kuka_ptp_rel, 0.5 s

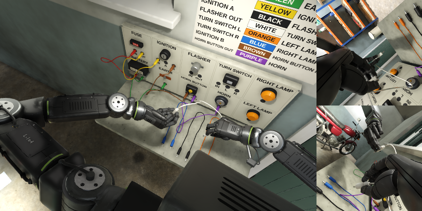R joints 67 40 -85 105 120 -29 -63, 448 39 183, 8 49 -87, -9 87 49, 4, tips 12 30 105, 20 47 105, 5 46 105, -9 36 47, -18 35 43. L joints 58 88 -80 132 147 -18 -171, 427 181 244, 87 -43 -24, 49 84 24, 7, tips 13 -27 105, 20 -47 106, 5 -47 105, -9 -36 47, -18 -35 43. Torso joints 764. Base. Camera 79 50 868, 47 26 -84, 48 -88 -1

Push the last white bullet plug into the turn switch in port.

R: PTP_REL {A1 -0.05, A2 -0.04, A3 -0.01, A4 -0.07, A5 -0.02, A6 -0.01, A7 -0.05}
R: GRIP(0.0)
L: PTP_REL {A1 -0.04, A2 0.03, A3 0.05, A4 -0.03, A5 0.17, A6 -0.05, A7 -0.15}
L: GRIP(0.0)
SET_base({forward 0.0, left 69.0, turn_left 0.01})
